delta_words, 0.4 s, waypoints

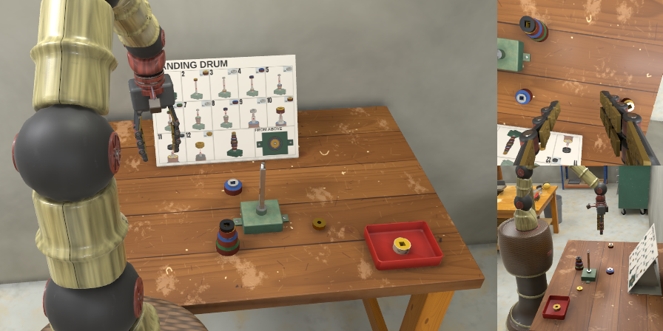R -204 759 980, 1 100 0, -96 1 -29, 62. Camera 1783, 1 64 77, 100 -1 0

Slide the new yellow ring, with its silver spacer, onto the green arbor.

R left 131 down 64 away 28 ccw 6
